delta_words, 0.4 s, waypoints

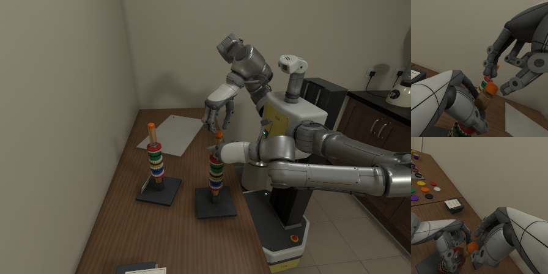R 52 335 613, 0 100 0, -87 0 -50, 30, tips 15 28 135, 25 74 136, 6 73 135, -11 44 71. L 50 418 618, -33 47 82, 93 0 38, 11, tips 17 -32 122, 18 -69 123, 7 -49 67, -11 -47 60. Base. Camera 710, 1 52 85, 100 -2 0

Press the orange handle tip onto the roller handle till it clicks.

R right 0 close 15t501509500i500492500m501493500r500500500 L right 0 tipaway 0 close 11t500491498i501510496m500501501r500500500 B500500500
